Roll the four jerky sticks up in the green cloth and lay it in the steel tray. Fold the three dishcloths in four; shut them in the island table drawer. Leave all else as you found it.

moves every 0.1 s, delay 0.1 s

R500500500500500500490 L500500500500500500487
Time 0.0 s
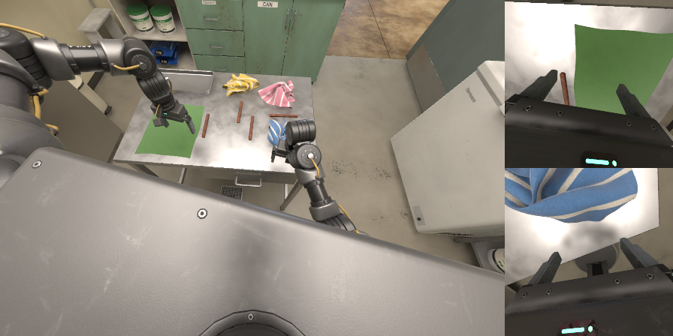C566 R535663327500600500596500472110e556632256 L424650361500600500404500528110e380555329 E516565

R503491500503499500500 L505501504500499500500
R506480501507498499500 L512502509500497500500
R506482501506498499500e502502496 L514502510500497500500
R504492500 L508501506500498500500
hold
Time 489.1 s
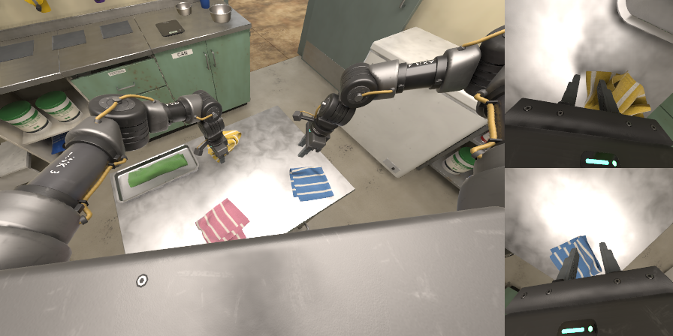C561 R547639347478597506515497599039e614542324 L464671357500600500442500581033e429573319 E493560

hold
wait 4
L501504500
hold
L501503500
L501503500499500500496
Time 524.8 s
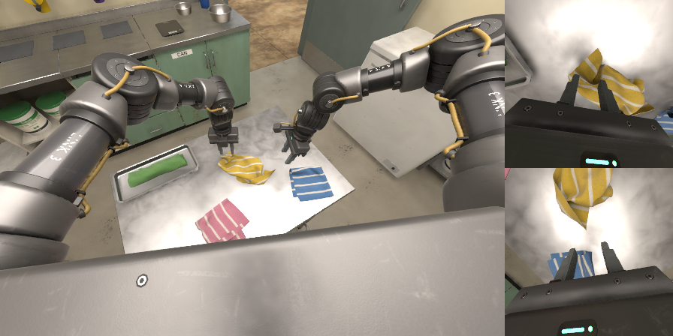C561 R533646344479598498485499599045e599545332 L473658358500600493600500497036e441556322 E493560

L502500505499515501500e504505500
L502500506499515501500e505506500
L503500506498516500503e507504499
L503501506498515500500e507504498
L503501506499515501504e508504498
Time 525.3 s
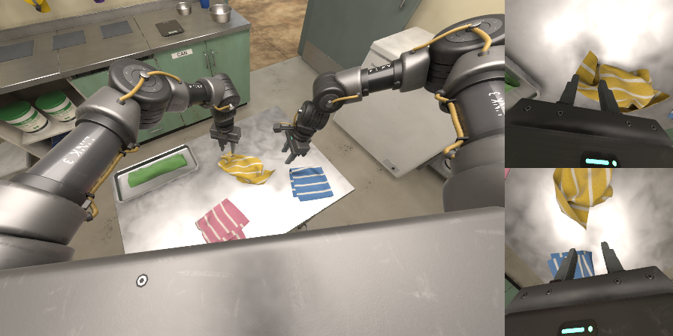C561 R533646344479598498485499599045e599545332 L474658360497600491595500470039e447558322 E493560

L503501506499515501500e507505497
L503500506499514500500e506505499
L502501504499509500500
hold
hold
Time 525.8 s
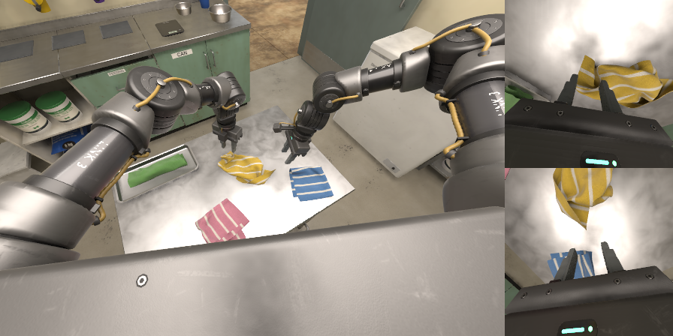C561 R533646344479598498485499599045e599545332 L475658362495599491588500453040e452560320 E493560

hold
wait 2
L501502502
hold
L501502501
hold
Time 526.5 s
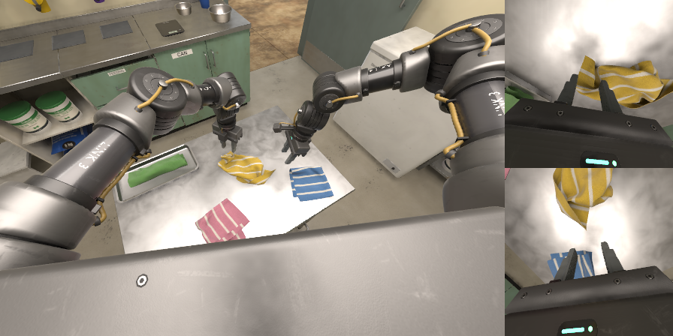C561 R533646344479598498485499599045e599545332 L475658362495599491588500453040e453561320 E493560

hold
L500501502501492501500
L500501503501485501500
L501501503501482501500
L501501503501482501500
L501502503501481500500
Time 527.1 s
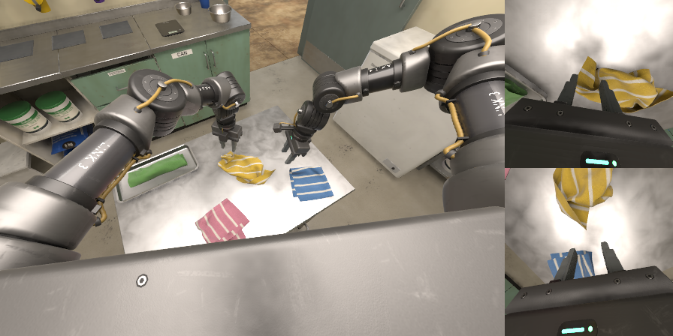C561 R533646344479598498485499599045e599545332 L474658363496600491596501471040e452562320 E493560

L500502503501481500500
L500502503501482501500
L501502503501482501500
L501502503501482501500
L501502503501481501500
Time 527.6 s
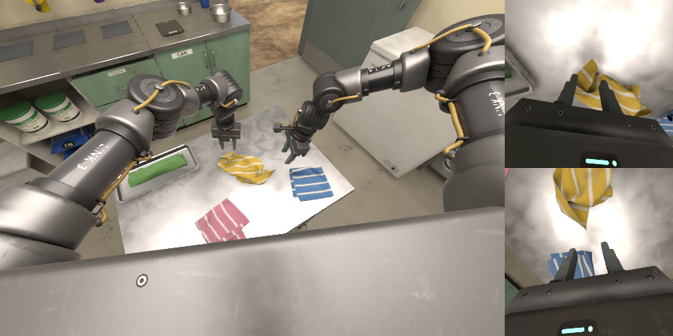C561 R533646344479598498485499599045e599545332 L474659364498600492600502503040e451564320 E493560

L501502503501481501500
L501502503501482500500
L501502503501482500500
L500503503501482501500
L501503503501482501500
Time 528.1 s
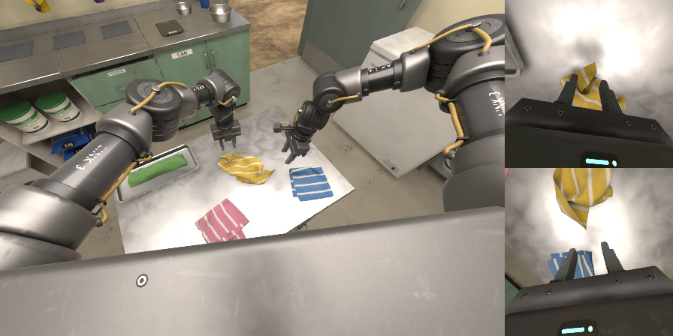C561 R533646344479598498485499599045e599545332 L474659365500600494593503535040e450566320 E493560

L502503503501482501500
L501503503502482501500
L501503502502482500500
L501503502501481500500
L501503502501482501500
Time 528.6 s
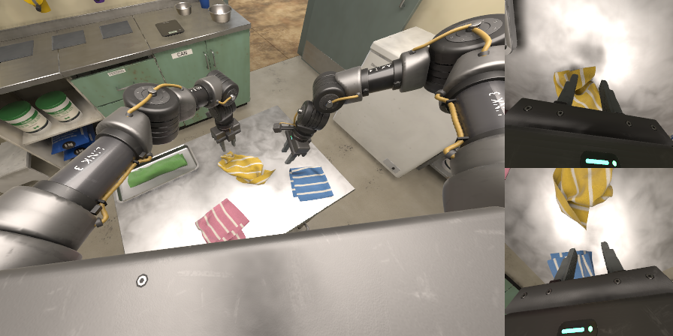C561 R533646344479598498485499599045e599545332 L474660366500600496577502564040e448568320 E493560

L501503502501482501500
L501503502501482501500
L501504502501482500500
L501504502501482500500
L500504502501481501500
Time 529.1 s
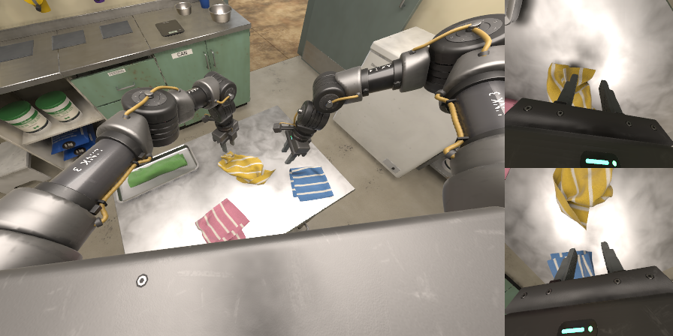C561 R533646344479598498485499599045e599545332 L474661366500600498553501585040e447570319 E493560

L501503502501482501500
L502504501501482501500
L502504501501482500500
L501506501501482500500
L500507501500482500500
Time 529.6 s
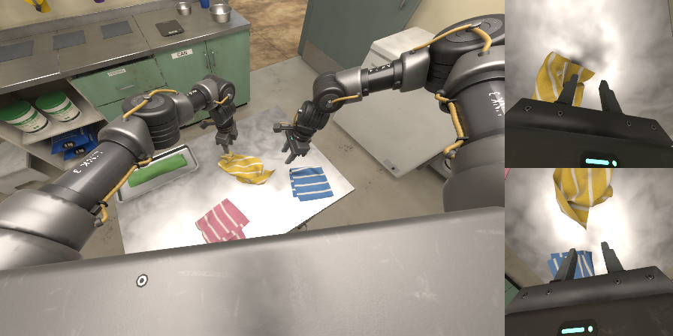C561 R533646344479598498485499599045e599545332 L474663367500600500523500597040e446573319 E493560

L500509501500482500500
L501511501500482500500
L502512501500482500500
L502511501500483500500
L501509501500489501500
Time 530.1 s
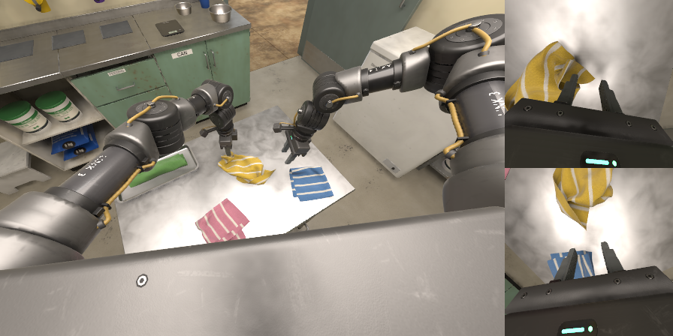C561 R533646344479598498485499599045e599545332 L474667366500600500491500600040e450576317 E493560

L501509502
L502508502
L501508502
L501507501
L501507501
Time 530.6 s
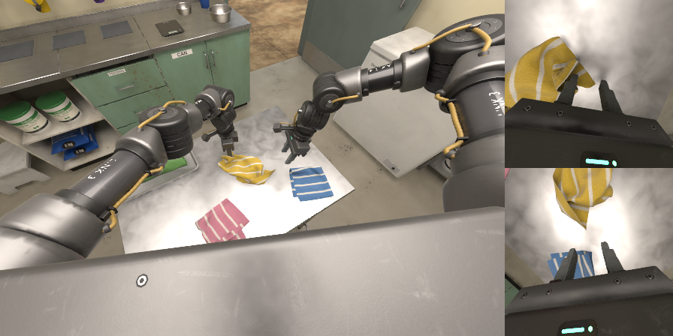C561 R533646344479598498485499599045e599545332 L473671367499600500484500599040e454578316 E493560

hold
hold
hold
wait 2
L501502503
hold
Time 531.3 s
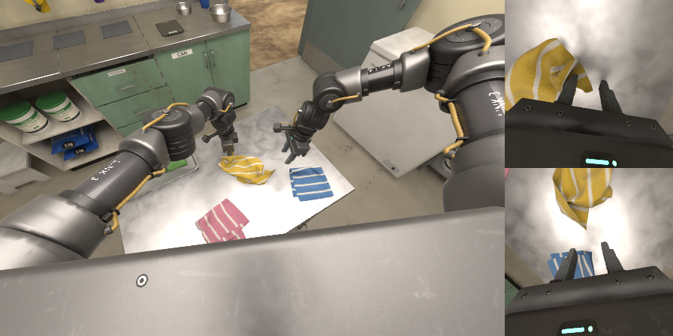C561 R533646344479598498485499599045e599545332 L474672367499600500484500599040e456578316 E493560

hold
hold
L502503502
hold
L502504502
hold
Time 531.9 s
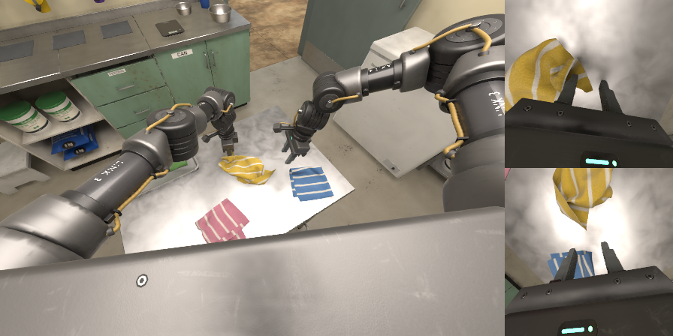C561 R533646344479598498485499599045e599545332 L474672367500600500484500599040e457578315 E493560

L501504502500500500496
L501505503
hold
hold
L501505503500500500494
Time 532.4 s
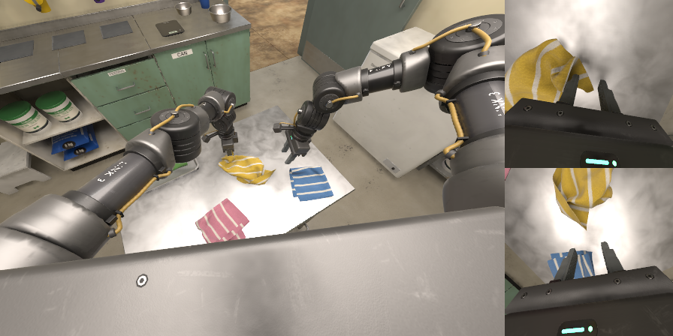C561 R533646344479598498485499599045e599545332 L474672367500600500484500599036e459579315 E493560

hold
L501504503501500500493
hold
hold
L501505503
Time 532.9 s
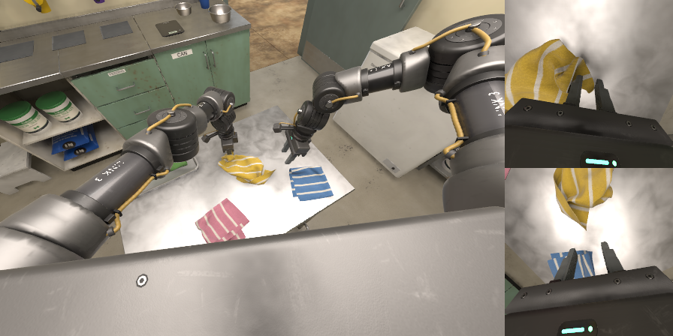C561 R533646344479598498485499599045e599545332 L474672367500600500484500599024e457579315 E493560

L501505503500500501494
hold
L501505503500500500494
L501505503500500500500
L501505503500500500496
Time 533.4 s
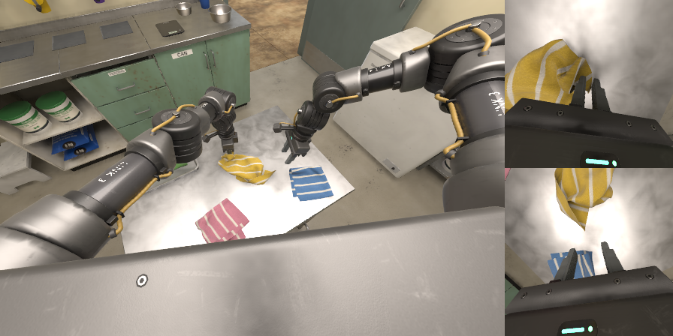C561 R533646344479598498485499599045e599545332 L473672367500600500484500599012e459579315 E493560

hold
L501504503500500500497
hold
L501505503500500500506
hold
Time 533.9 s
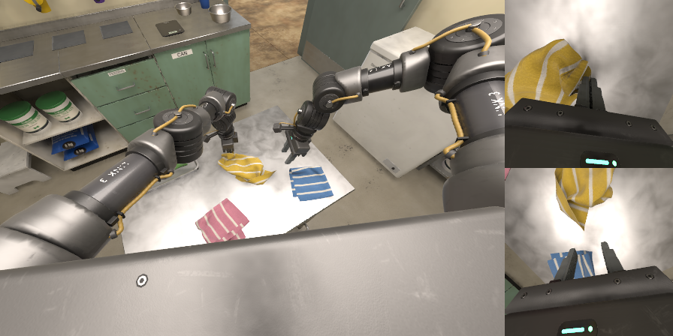C561 R533646344479598498485499599045e599545332 L474672367500600500485500599002e460579314 E493560

hold
hold
L501504502500500501495
L501505502
hold
hold
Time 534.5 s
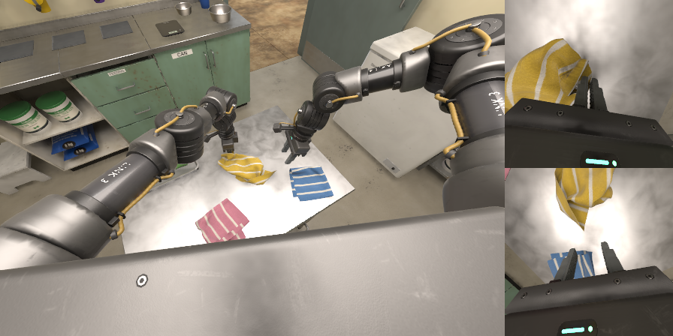C561 R533646344479598498485499599045e599545332 L474672367500600500484500599002e461579314 E493560

hold
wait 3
L501504503
hold
L501505503
hold
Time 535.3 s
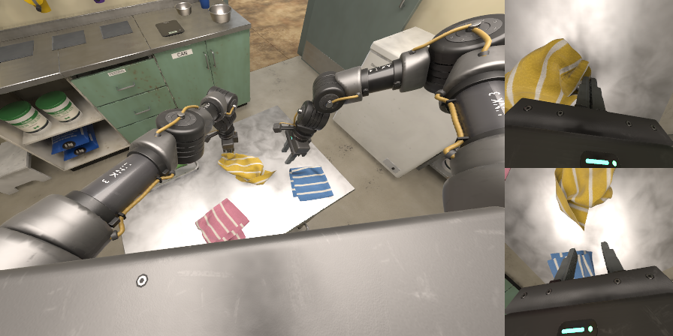C561 R533646344479598498485499599045e599545332 L474672367500600500485500599002e461579314 E493560

hold
hold
L502506497499500500500e477502504
L502499498500501499500e457504508
R500502502 L501493500501501498500
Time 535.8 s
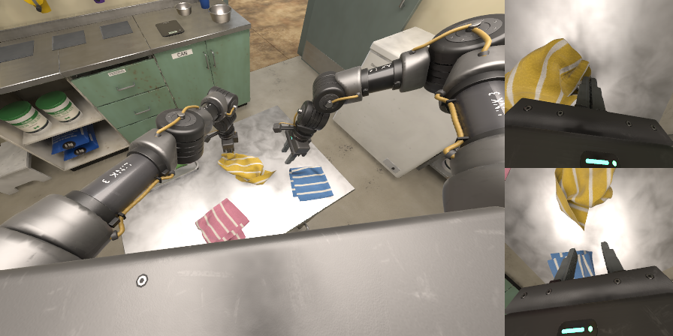C561 R533646344479598498485499599045e599545332 L474672367499600500485500599002e454579316 E493560

R500501502500500501500 L499490502502500499500
L501489499502500499500
L503489497501501499500
R502501500499499501500 L504483495502502498500
R502500501499499502500 L504475492503502498500e459492503
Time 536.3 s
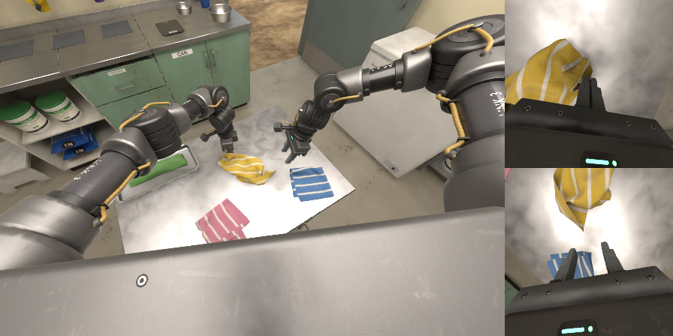C561 R533646344478598498485499599045e600545331 L475666365502600503486498599002e441579317 E493560

R502500501 L503470490504502497500e457485505
R502500501500500502500 L503468488503502497500e462478505
R503500500500500503500 L504466487503501497500e466475504
R504499500499501505500 L506464487504501498500e471470504
R506498500499501506500 L507464487504501498500e474467503
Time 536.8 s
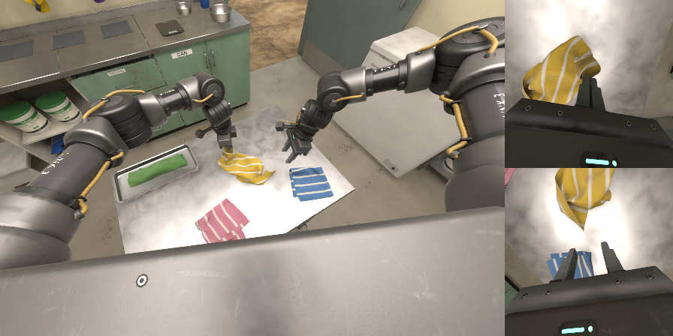C561 R534646345474597497485499599045e604546330 L476650360507599510488491599002e425568320 E493560

R508498500499501506500 L508463486505501498500e478465503
R508498500499501506500 L509461487505501497500e480460502
R509499499499501506500 L510461486505501497500e484457501
R509498499499501506500 L509460487504500498500e486454499
R509498500499501506500 L508460487504500498500e489454497
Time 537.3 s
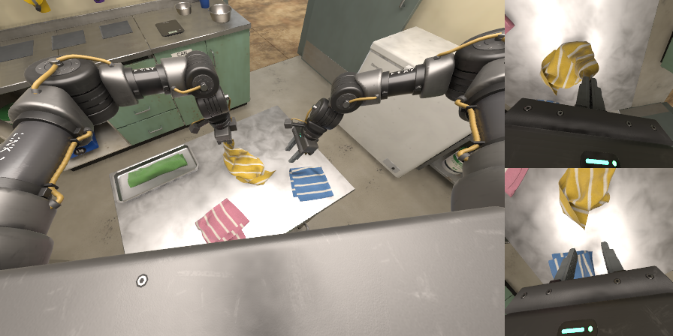C561 R537644344465593496487499599045e613547325 L479630353511598519489482598002e418547321 E493560

R508498501499501506500 L508460489505501498500e490455495
R507498500499501506500 L508462489505501498500e489463494
R507498500499501506500 L507462490505501498500e488469493
R506498501499500507500 L506462491505501498500e491469492
R506498500499500507500 L506462492505501498500e492462489
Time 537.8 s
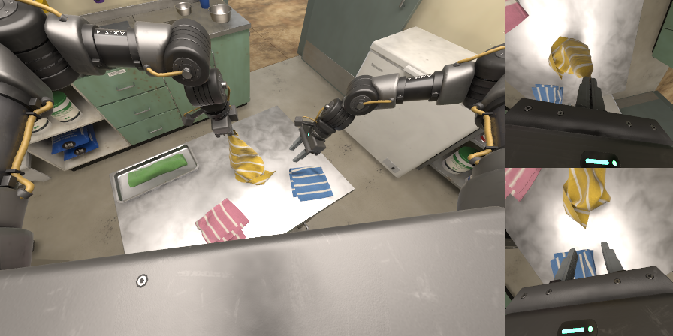C561 R541643344455589495488500599045e620549320 L482610347515595527489474596002e416528319 E493560

R506498500499500507500 L506463492505501498500e492463488
R506498500499500507500 L506463491505501498500
R505498501499500507500 L506464491505501499500
R505498501499500506500 L505464493505501499500
R505498501499500506500 L506464494505501498500e492470485
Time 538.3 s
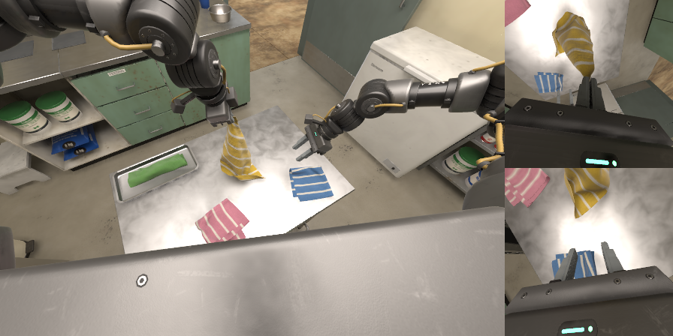C561 R543641344445583493488500599045e626551316 L485591342518592535490466593002e415512314 E493560

R505498500499500507500 L505464494505501498500e492464480
R505498500499500507500 L505463493505501498500e492467480
R505498500500500507500 L505465493505501499500e490474482
R505498501500500506500 L505466495505500499500
R503500501499500504500 L503478498503500499500
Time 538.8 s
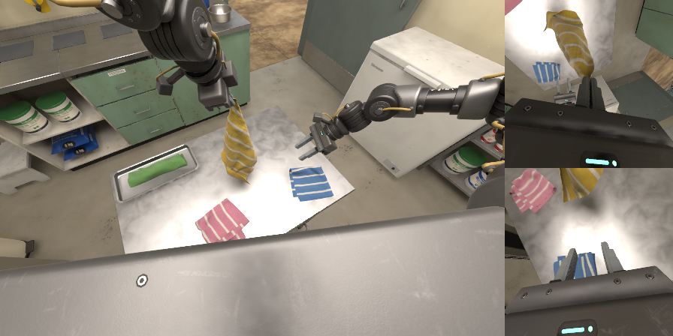C561 R545639344436576493488500599045e631553312 L486572339522587543490458590002e415496305 E493560

R502501501499500502500
L501500502
hold
hold
hold
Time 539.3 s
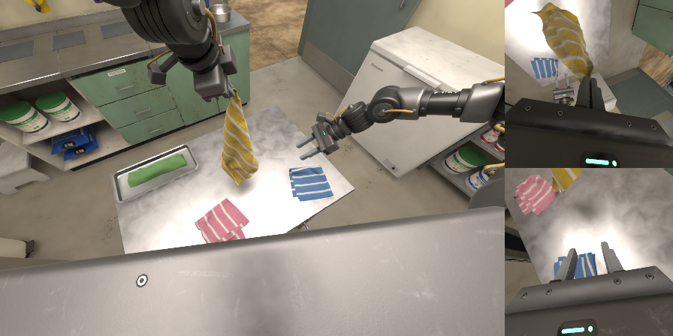C561 R545639344434574492488500599045e631553311 L487568338523587545489457589002e414495304 E493560

hold
L502500499
L502500499
L502500500
hold
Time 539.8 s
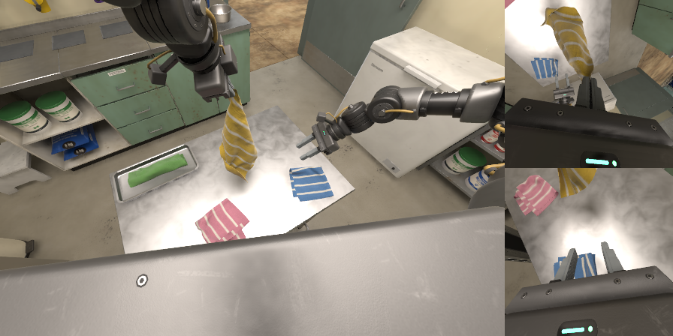C561 R545639344434574492488500599045e631553311 L487568338522587545489457589002e415495304 E493560

hold
hold
hold
hold
hold
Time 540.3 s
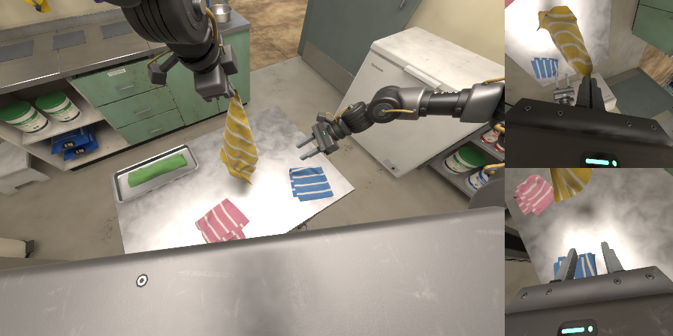C561 R545639344434574492488500599045e631553311 L487568338523587545489457589002e415495304 E493560

hold
hold
hold
hold
hold
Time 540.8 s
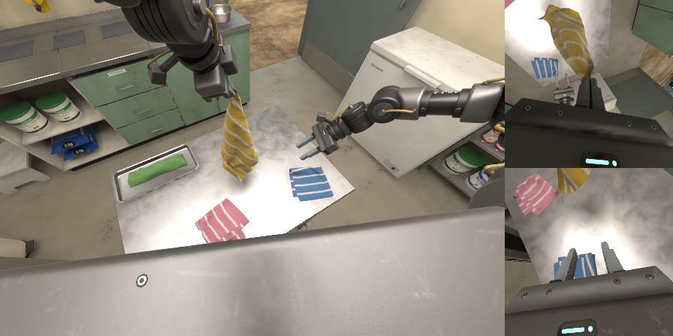C561 R545639344434574492488500599045e631553311 L487568338523587545489457589002e415495304 E493560

hold
hold
hold
hold
hold
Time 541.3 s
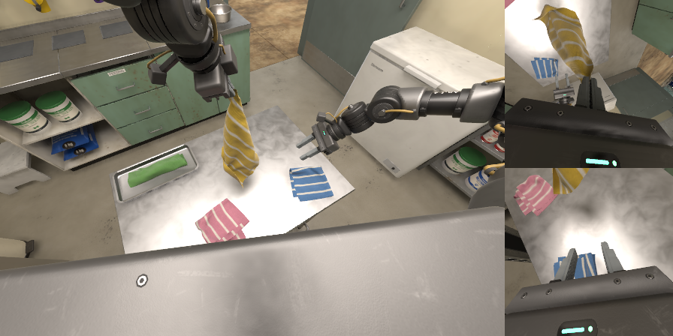C561 R545639344434574492488500599045e631553311 L487568338523587545489457589002e415495304 E493560

hold
hold
hold
hold
hold
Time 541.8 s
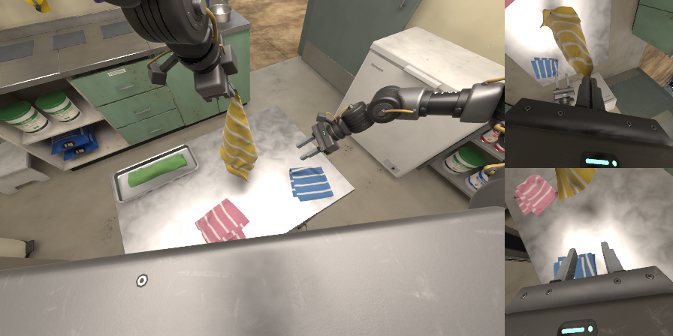C561 R545639344434574492488500599045e631553311 L487568338523587545489457589002e415495304 E493560

hold
hold
hold
hold
hold
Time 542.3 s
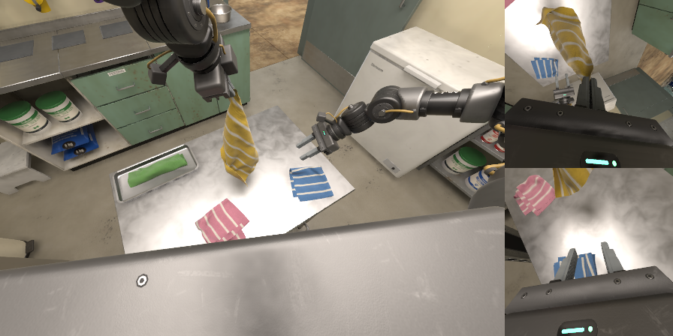C561 R545639344434574492488500599045e631553311 L487568338523587545489457589002e415495304 E493560

hold
hold
hold
hold
hold
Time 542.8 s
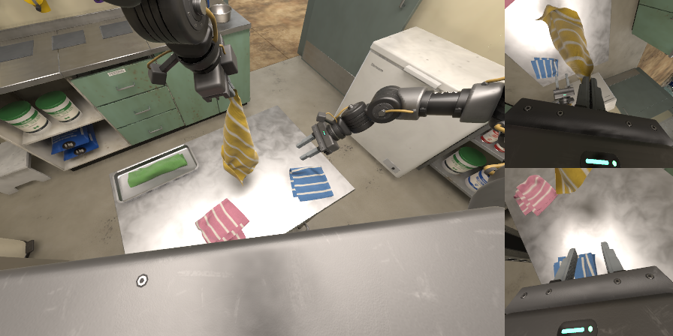C561 R545639344434574492488500599045e631553311 L487568338523587545489457589002e415495304 E493560

hold
hold
hold
hold
hold
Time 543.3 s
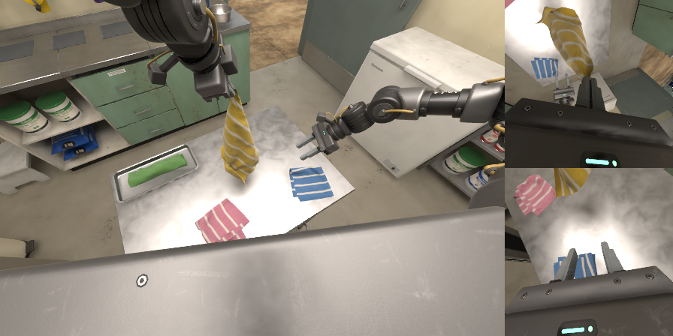C561 R545639344434574492488500599045e631553311 L487568338523587545489457589002e415495304 E493560

hold
hold
hold
hold
hold
